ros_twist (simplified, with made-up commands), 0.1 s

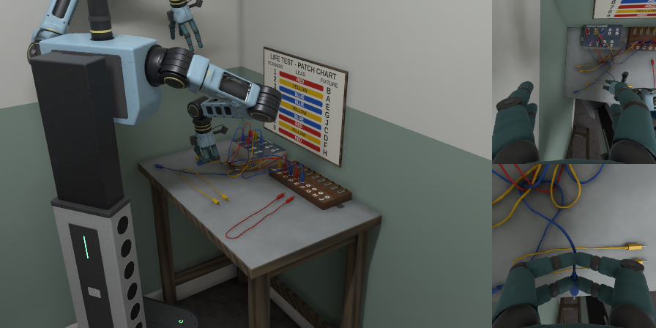R 322 -186 84, 8 -5 -100, -66 -75 -2, 0, tips 19 -4 110, 19 7 110, -19 9 108, -19 -9 108. L 445 -61 500, 29 2 -96, -51 -84 -17, 112, tips 19 66 131, 19 -66 131, -19 -66 131, -19 66 131. Base. Camera -1132 -926 853, 84 34 -43, 37 -93 -2

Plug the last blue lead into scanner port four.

right_twist: {linear: {x: 0.215, y: -0.103, z: 0.134}, angular: {x: -0.44, y: -0.85, z: -0.03}}
right_gripper: {position: 0.000}
right_thumb: {thumb_x: 0.000, thumb_y: 0.000, thumb_z: 0.000}
right_index: {index_x: 0.000, index_y: 0.000, index_z: 0.000}
right_middle: {middle_x: 0.000, middle_y: 0.000, middle_z: 0.000}
right_ring: {ring_x: 0.000, ring_y: 0.000, ring_z: 0.000}
left_twist: {linear: {x: 0.000, y: 0.000, z: 0.000}, angular: {x: 0.00, y: 0.00, z: 0.00}}
left_gripper: {position: 0.112}
left_thumb: {thumb_x: 0.000, thumb_y: 0.000, thumb_z: 0.000}
left_index: {index_x: 0.000, index_y: 0.000, index_z: 0.000}
left_middle: {middle_x: 0.000, middle_y: 0.000, middle_z: 0.000}
left_ring: {ring_x: 0.000, ring_y: 0.000, ring_z: 0.000}
cmd_vel: {linear: {x: 0.000, y: 0.000}, angular: {z: 0.00}}
